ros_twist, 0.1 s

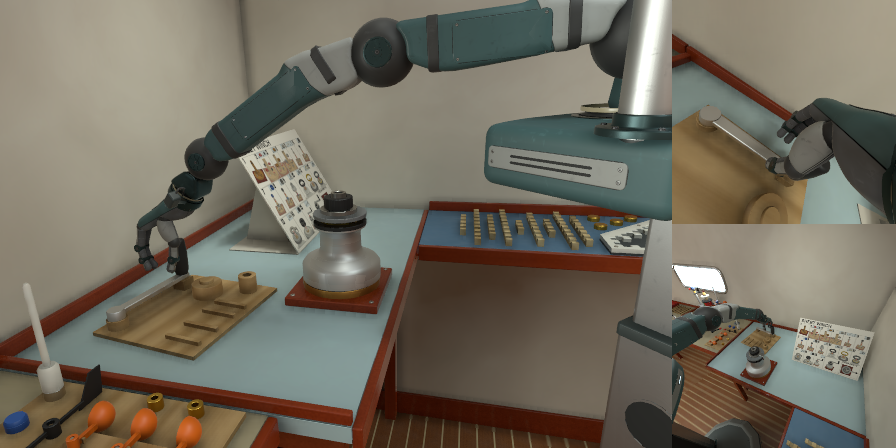R 571 587 81, -7 8 -99, 77 63 0, 36, tips 15 21 124, 21 72 125, 4 73 125. Base. Camera -322 660 408, 85 -44 -30, -47 -88 -4

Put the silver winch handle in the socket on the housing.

twist: {linear: {x: 0.011, y: 0.003, z: -0.082}, angular: {x: -0.03, y: -0.05, z: 0.07}}
gripper: {position: 0.036}
thumb: {thumb_x: 0.000, thumb_y: 0.000, thumb_z: 0.000}
index: {index_x: 0.000, index_y: 0.000, index_z: 0.000}
middle: {middle_x: 0.000, middle_y: 0.000, middle_z: 0.000}
cmd_vel: {linear: {x: 0.000, y: 0.000}, angular: {z: 0.00}}
